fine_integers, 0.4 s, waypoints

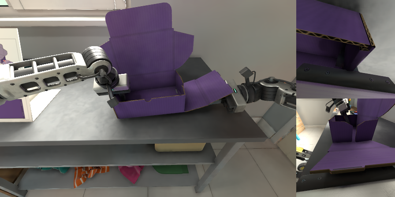R 444 -259 47, 23 93 -29, 96 -16 23, 5. L 536 32 24, 39 -17 -90, 14 98 -12, 9. Base. Head -9 40. Camera 124 -14 353, 76 -12 -64, -16 -99 0
44369,-25884,4673,-15007,-15073,-13436,466,53573,3155,2365,1513,27142,-2058,919,0,0,0,-1577,6964

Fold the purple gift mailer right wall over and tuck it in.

46553,-23441,7677,-12058,-22276,-16583,5779,53594,2867,2250,1829,27022,-385,0,-7,1,1,-1585,6963
